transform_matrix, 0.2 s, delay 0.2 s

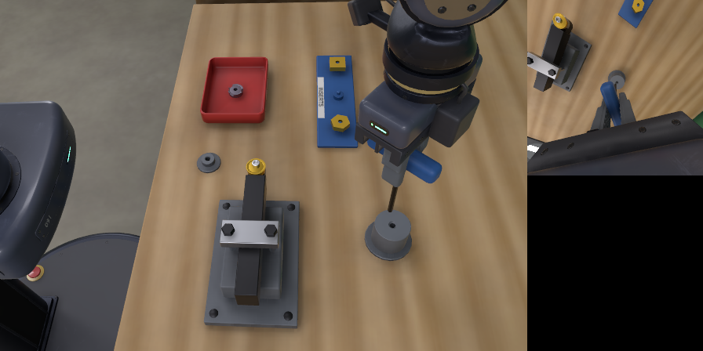R 634 -80 162, 3 -1 -100, 71 71 1, 17. Base. Camera 516 -365 559, -5 57 -82, 100 0 -6
matrix: -0.706 0.708 0.028 0.634 0.708 0.706 -0.010 -0.080 -0.027 0.013 -1.000 0.162; gripper: 0.017
base: 0.000 0.000 0.000

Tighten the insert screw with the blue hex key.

matrix: -0.997 -0.073 0.019 0.605 -0.074 0.997 -0.008 -0.068 -0.018 -0.009 -1.000 0.180; gripper: 0.000
